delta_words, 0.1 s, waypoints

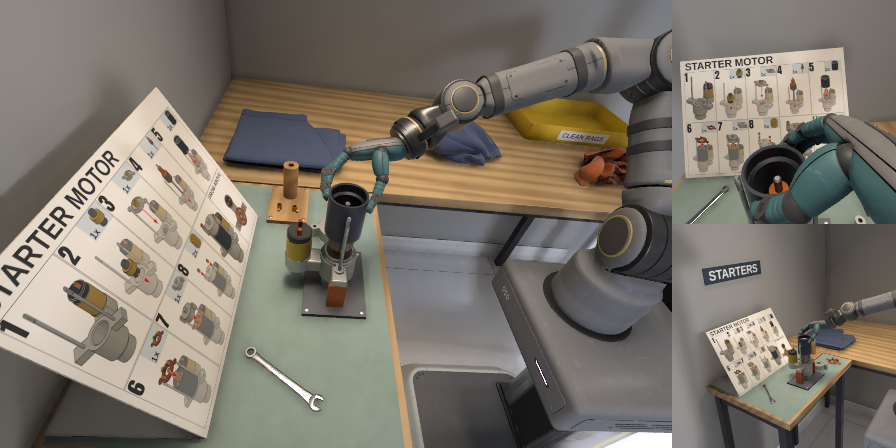R 56 318 400, -26 65 -72, -94 -1 34, 52, tips 13 7 104, 19 72 105, 5 72 105. Base. Camera 516, 8 68 73, 99 -12 0

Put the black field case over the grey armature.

R down 10 tipnear 1 ccw 1 tipright 1 close 15t504526496i499488499m500486497 B500500500
